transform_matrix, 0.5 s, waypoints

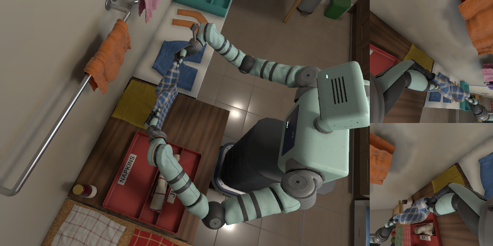R 650 -111 292, 0 100 -1, 73 -1 -69, 0, tips 11 38 103, 18 40 105, 3 40 106. L 650 110 292, 1 -100 0, -73 0 69, 0, tips 13 -33 106, 19 -43 106, 4 -35 103. Base. Camera 497 423 1024, 4 -38 -92, -95 -31 8
right matrix: 0.686 0.727 0.001 0.650 0.005 -0.006 1.000 -0.111 0.727 -0.686 -0.007 0.292; gripper: 0.000; thumb: 0.011 0.038 0.103; index: 0.018 0.040 0.105; middle: 0.003 0.040 0.106
left matrix: 0.687 -0.726 0.006 0.650 0.003 -0.005 -1.000 0.110 0.726 0.687 -0.001 0.292; gripper: 0.000; thumb: 0.013 -0.033 0.106; index: 0.019 -0.043 0.106; middle: 0.004 -0.035 0.103
base: 0.000 0.000 0.000

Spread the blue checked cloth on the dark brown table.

right matrix: 0.723 0.691 -0.004 0.608 0.008 -0.003 1.000 -0.111 0.691 -0.723 -0.008 0.259; thumb: 0.019 0.071 0.081; index: 0.015 0.016 0.090; middle: 0.005 0.026 0.097
left matrix: 0.723 -0.690 0.002 0.607 0.001 -0.002 -1.000 0.110 0.690 0.723 -0.001 0.260; thumb: 0.018 -0.074 0.081; index: 0.014 -0.015 0.090; middle: 0.005 -0.026 0.097
